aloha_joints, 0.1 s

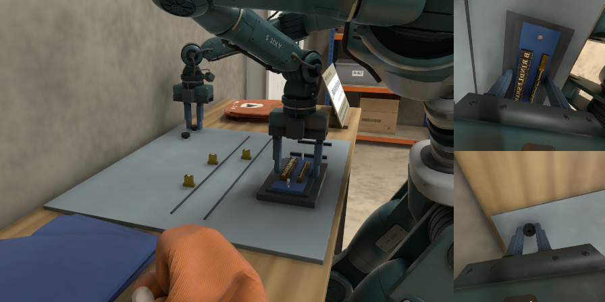R joints 79 27 -97 53 -90 75 -65, 598 -243 26, 0 1 -100, -100 -1 0, 24. L joints 97 12 -122 132 -106 62 -148, 232 41 44, -1 0 -100, -100 -1 1, 68. Torso joints 393. Base. Camera 98 796 355, 33 -88 -34, -94 -35 -1
[1.695, 0.208, -2.135, 2.296, -1.848, 1.083, -2.586, 0.62, 1.383, 0.478, -1.689, 0.922, -1.578, 1.303, -1.128, 0.22, 0.393, 0.000, 0.000, 0.000]

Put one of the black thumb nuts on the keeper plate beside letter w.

[1.693, 0.211, -2.137, 2.291, -1.848, 1.080, -2.593, 0.62, 1.383, 0.477, -1.689, 0.919, -1.577, 1.304, -1.129, 0.18, 0.393, 0.000, 0.000, 0.000]
